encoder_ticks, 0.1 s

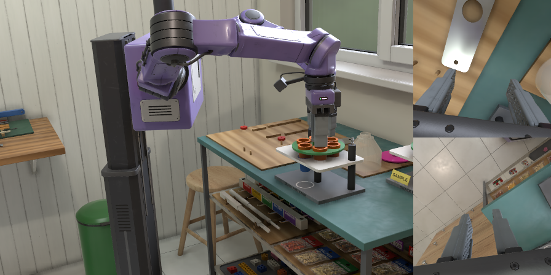R joints 156 62 23 111 -39 -93 54, 455 -355 266, 0 0 -100, -6 100 0, 32. L joints 110 41 45 93 -54 -70 -76, 534 254 98, 0 0 -100, 71 -71 0, 76. Torso joints 724. Base. Camera 324 -1486 634, -11 95 -30, 99 10 -7
3818,2749,2315,3308,1603,986,2666,32,3305,2519,2559,3100,1429,1256,1188,76,724,0,0,2048

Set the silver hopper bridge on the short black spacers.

3818,2748,2315,3308,1602,986,2666,32,3237,2560,2564,3030,1402,1284,1002,76,724,0,0,2048
